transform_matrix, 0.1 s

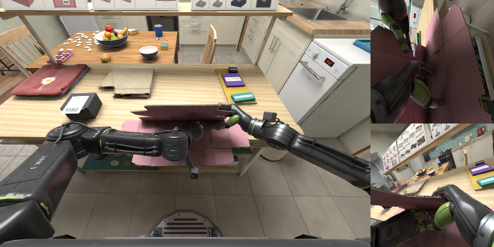R 455 -106 906, 10 91 -40, 99 -4 16, 62, tips 15 8 124, 21 85 125, 4 85 125, -12 85 122, -28 88 109. L 433 -9 818, 51 30 -81, -55 83 -3, 74, tips 14 -3 124, 22 -94 125, 4 -91 125, -12 -92 122, -27 -90 109. Base. Head 0 50. Camera 95 -1 1301, 64 0 -76, 0 -100 0
right matrix: -0.133 0.986 0.101 0.455 0.416 -0.037 0.909 -0.106 0.900 0.163 -0.405 0.906; gripper: 0.062; thumb: 0.015 0.008 0.124; index: 0.021 0.085 0.125; middle: 0.004 0.085 0.125; ring: -0.012 0.085 0.122; little: -0.028 0.088 0.109
left matrix: -0.665 -0.551 0.505 0.433 -0.461 0.834 0.302 -0.009 -0.588 -0.032 -0.808 0.818; gripper: 0.074; thumb: 0.014 -0.003 0.124; index: 0.022 -0.094 0.125; middle: 0.004 -0.091 0.125; ring: -0.012 -0.092 0.122; little: -0.027 -0.090 0.109
base: 0.000 0.000 0.000
head: 0.000 0.873

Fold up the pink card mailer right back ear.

right matrix: -0.059 0.993 0.098 0.478 0.378 -0.068 0.923 -0.106 0.924 0.092 -0.371 0.918; index: 0.021 0.086 0.125; middle: 0.004 0.086 0.125; ring: -0.013 0.083 0.122; little: -0.027 0.089 0.109
left matrix: -0.686 -0.548 0.479 0.432 -0.441 0.837 0.325 -0.007 -0.579 0.012 -0.815 0.807; gripper: 0.076; thumb: 0.015 -0.003 0.124; index: 0.030 -0.097 0.125; middle: 0.004 -0.090 0.125; little: -0.028 -0.092 0.108
